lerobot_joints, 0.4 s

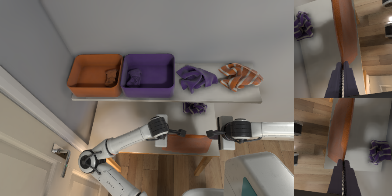R joints 129 21 -107 115 -72 65 -1, 395 -5 1021, 25 15 -96, 97 -1 26, 4. L joints 86 57 -60 128 -88 104 -22, 397 218 1021, 26 -7 -96, -97 1 -26, 5. Torso joints 329. Base. Camera 61 202 1923, 51 11 -86, 6 -99 -8
{"right_j1.pos": 128.9, "right_j2.pos": 20.8, "right_j3.pos": -106.7, "right_j4.pos": 115.1, "right_j5.pos": -72.1, "right_j6.pos": 65.4, "right_j7.pos": -1.2, "right_grip.pos": 3, "left_j1.pos": 86.4, "left_j2.pos": 57.5, "left_j3.pos": -59.9, "left_j4.pos": 128.0, "left_j5.pos": -87.8, "left_j6.pos": 103.6, "left_j7.pos": -21.9, "left_grip.pos": 4, "t1.pos": 328.8, "forward.pos": 0.0, "left.pos": 0.0, "turn_left.pos": 0.0}

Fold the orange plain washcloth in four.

{"right_j1.pos": 131.5, "right_j2.pos": 20.7, "right_j3.pos": -106.5, "right_j4.pos": 120.1, "right_j5.pos": -71.3, "right_j6.pos": 63.9, "right_j7.pos": 3.2, "right_grip.pos": 4, "left_j1.pos": 87.6, "left_j2.pos": 60.1, "left_j3.pos": -60.1, "left_j4.pos": 133.5, "left_j5.pos": -84.7, "left_j6.pos": 103.0, "left_j7.pos": -18.2, "left_grip.pos": 4, "t1.pos": 328.4, "forward.pos": 0.1, "left.pos": 0.0, "turn_left.pos": 0.0}
